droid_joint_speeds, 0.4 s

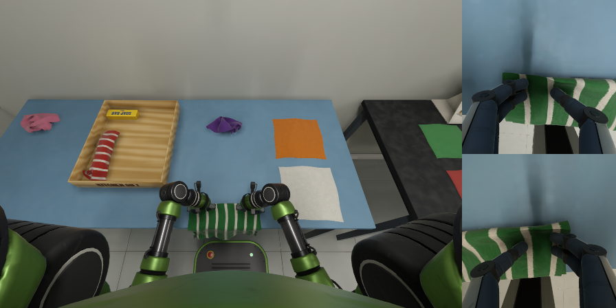R joints -17 -22 114 38 -80 104, 306 -84 18, 1 -1 -100, 0 -100 1, 34, tips 0 -26 145, 12 25 146, -12 25 147. L joints -7 -23 114 39 -87 96, 309 127 18, 0 1 -100, 0 -100 -1, 34, tips 0 26 145, 12 -24 146, -12 -25 147. Torso joints 691. Base. Head 0 60. Camera 97 0 880, 50 0 -87, 0 -100 0

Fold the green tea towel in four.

[0.00, 0.00, 0.00, 0.00, 0.00, 0.00, 0.72, 0.000, 0.000, 0.000, 0.000, 0.000, 0.000, 0.000, 0.000, 0.000, 0.00, 0.00, 0.00, 0.00, 0.00, 0.00, 0.71, 0.000, 0.000, 0.000, 0.000, 0.000, 0.000, 0.000, 0.000, 0.000, 0.000, 0.000, 0.000, 0.000, 0.00, 0.00]
